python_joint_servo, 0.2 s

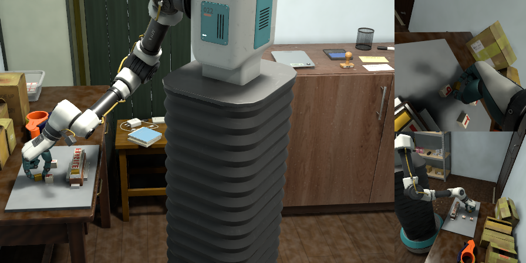R joints -18 32 90 -2 -46 42, 327 -489 785, -7 -15 -99, 89 -45 0, 14, tips 15 26 125, 15 66 126, 7 43 74, -10 40 66, -21 39 59. Torso joints 449. Base. Camera 1288 748 1712, -74 -49 -46, -56 83 1
arm.servo_j([-0.318, 0.557, 1.579, -0.032, -0.805, 0.735])
arm.gripper.move(0.014)
arm.move_thumb(0.015, 0.026, 0.125)
arm.move_index(0.015, 0.066, 0.126)
arm.move_middle(0.007, 0.043, 0.074)
arm.move_ring(-0.010, 0.040, 0.066)
arm.move_little(-0.021, 0.039, 0.059)
torso.move(0.449)
base.move(0.000, 0.000, 0.000)

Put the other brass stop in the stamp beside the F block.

arm.gripper.move(0.000)
arm.move_thumb(0.017, 0.050, 0.117)
arm.move_index(0.019, 0.043, 0.118)
arm.move_middle(0.007, 0.043, 0.071)
arm.move_ring(-0.010, 0.040, 0.063)
arm.move_little(-0.021, 0.039, 0.057)
